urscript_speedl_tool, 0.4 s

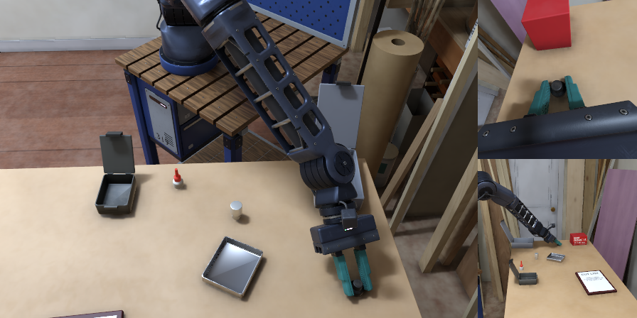R 219 699 349, 23 61 -76, -96 0 -29, 27. Camera 718, 0 72 69, 100 0 0

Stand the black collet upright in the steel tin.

speedl(in_tool([0.043, 0.102, -0.103, 0.06, 0.00, -0.04]), a=5)
rq_move(215)
